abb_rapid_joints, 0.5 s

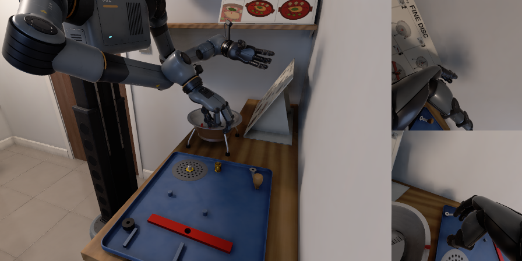R joints 55 51 -87 118 14 -69 110, 526 -40 150, 9 16 -98, 99 -13 7, 47, tips 16 15 123, 26 78 124, 6 78 125, -13 40 66. L joints -13 32 -14 131 9 -25 134, 552 179 354, 58 -79 17, -77 -48 42, 96, tips 17 13 122, 29 -106 123, 6 -107 125, -18 -107 121. Torso joints 822. Base. Camera 810 -637 467, -47 76 -45, 85 52 -1
T_ROB_R: MoveAbsJ [54.9,51.4,-87.4,118.0,13.7,-68.8,109.8], vmax, fine, tool0;
T_ROB_R: g_MoveTo 46.5;
T_ROB_R: Set_thumb [16.4,15.1,123.3];
T_ROB_R: Set_index [26.4,78.2,124.3];
T_ROB_R: Set_middle [5.6,78.1,124.5];
T_ROB_R: Set_ring [-13.1,40.1,66.4];
T_ROB_L: MoveAbsJ [-12.7,31.8,-14.4,131.0,9.2,-24.8,134.5], vmax, fine, tool0;
T_ROB_L: g_MoveTo 96.0;
T_ROB_L: Set_thumb [16.8,12.6,122.0];
T_ROB_L: Set_index [29.1,-106.0,123.5];
T_ROB_L: Set_middle [5.6,-106.9,124.6];
T_ROB_L: Set_ring [-18.0,-107.0,121.0];
Set_torso [821.7];
Set_base [0.0,0.0,0.0];

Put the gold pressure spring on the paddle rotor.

T_ROB_R: MoveAbsJ [57.7,50.2,-93.1,106.1,19.4,-55.2,93.3], vmax, fine, tool0;
T_ROB_R: g_MoveTo 46.7;
T_ROB_R: Set_thumb [16.5,15.0,123.3];
T_ROB_R: Set_index [26.6,78.1,124.3];
T_ROB_R: Set_middle [5.6,78.5,124.2];
T_ROB_R: Set_ring [-13.3,40.2,65.7];
T_ROB_L: MoveAbsJ [-12.6,31.8,-14.4,131.2,9.2,-25.0,134.6], vmax, fine, tool0;
Set_torso [820.8];
